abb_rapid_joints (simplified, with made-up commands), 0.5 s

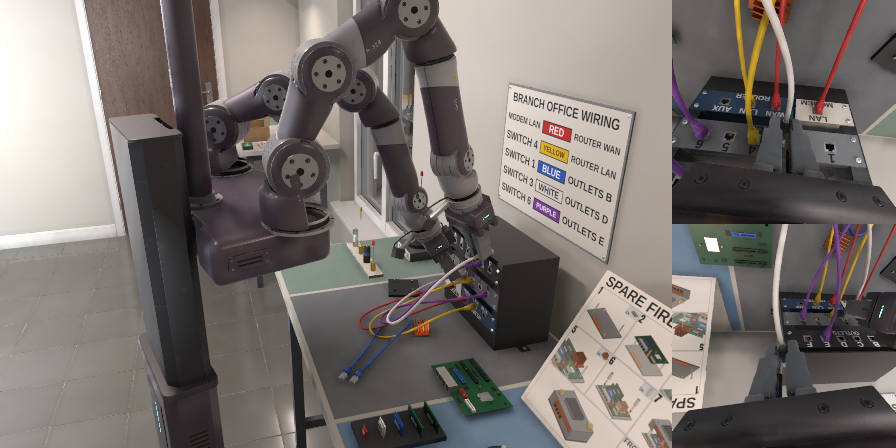R joints 17 19 26 122 -37 -12 21, 425 -276 264, 41 0 -91, 0 100 1, 12. L joints -39 64 9 88 43 -13 -26, 492 -123 128, 46 -18 -87, 37 93 0, 12. Torso joints 912. Base. Camera -320 -1008 735, 45 81 -38, 87 -50 -2
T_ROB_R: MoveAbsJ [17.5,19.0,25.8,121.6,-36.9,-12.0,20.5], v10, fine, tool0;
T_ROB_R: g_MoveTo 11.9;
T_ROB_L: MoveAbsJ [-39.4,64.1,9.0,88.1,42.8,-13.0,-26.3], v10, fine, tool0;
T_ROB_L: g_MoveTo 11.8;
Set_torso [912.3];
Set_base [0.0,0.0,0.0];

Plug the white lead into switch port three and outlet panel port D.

T_ROB_R: MoveAbsJ [17.5,18.9,25.8,121.7,-36.9,-12.0,20.5], v10, fine, tool0;
T_ROB_R: g_MoveTo 0.0;
T_ROB_L: MoveAbsJ [-40.2,73.8,-10.9,93.0,104.9,-9.9,-82.0], v200, fine, tool0;
T_ROB_L: g_MoveTo 0.0;
Set_base [0.1,0.1,0.0];
